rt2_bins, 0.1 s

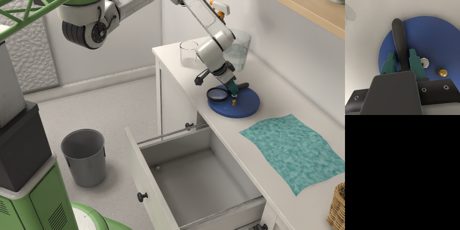R 602 -432 262, 41 -36 -84, -66 -75 0, 29. Camera -497 -618 1038, 71 28 -64, 37 -93 0

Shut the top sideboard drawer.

0 125 130 137 128 128 128 175
